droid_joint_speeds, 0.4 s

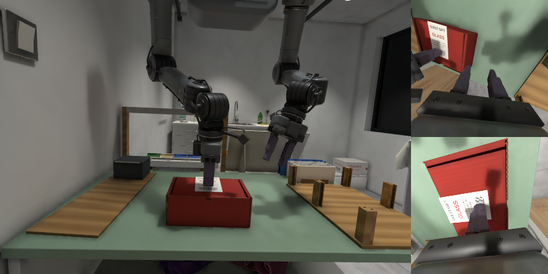R joints -13 3 -29 85 1 -79 121, 256 -76 903, -12 0 -99, 99 -5 -12, 0. L joints -29 4 -3 105 -48 -60 50, 235 118 965, 8 -34 -94, 1 94 -34, 40. Torso joints 742. Base. Camera 833 -132 1100, -99 7 -12, 7 100 4

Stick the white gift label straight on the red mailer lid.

[-0.18, 0.08, 0.16, 0.47, -0.03, -0.27, -0.12, 0.57, 0.00, 0.00, 0.00, 0.00, 0.00, 0.00, 0.00, 0.57, 0.000, 0.000, 0.000, 0.000]
